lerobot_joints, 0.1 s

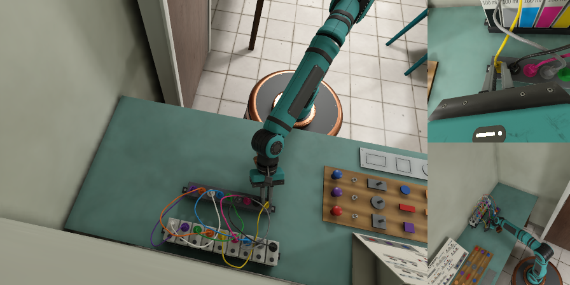R joints -3 2 113 43 38 113, 755 133 69, 49 45 -74, 67 -74 0, 12. Camera 1043 87 1002, -35 -23 -91, -59 81 2
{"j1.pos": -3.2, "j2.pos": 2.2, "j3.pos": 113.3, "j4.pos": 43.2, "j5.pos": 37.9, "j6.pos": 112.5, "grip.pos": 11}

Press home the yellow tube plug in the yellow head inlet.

{"j1.pos": -2.9, "j2.pos": 2.0, "j3.pos": 114.3, "j4.pos": 46.0, "j5.pos": 36.8, "j6.pos": 109.6, "grip.pos": 0}
